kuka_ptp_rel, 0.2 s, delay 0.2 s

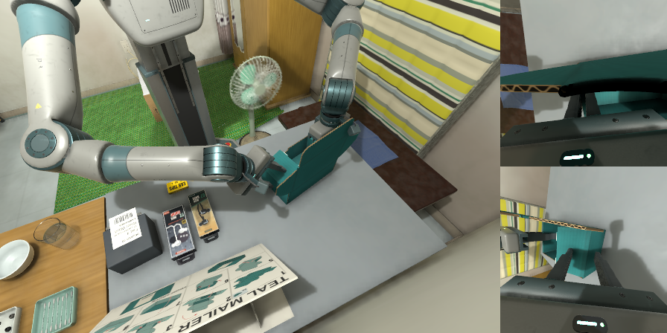R joints 57 26 -75 84 87 -55 45, 627 22 86, -1 63 -78, 1 -78 -63, 54. L joints 65 36 -88 87 69 -77 54, 628 233 34, 0 2 -100, 1 -100 -2, 9. Torso joints 783. Base. Camera 916 -241 661, -51 31 -80, 58 81 -6

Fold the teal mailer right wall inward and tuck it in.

R: PTP_REL {A1 2.98, A2 -3.75, A3 -3.70, A4 -1.94, A5 -3.00, A6 -5.16, A7 5.13}
R: GRIP(47.2)
L: GRIP(0.0)
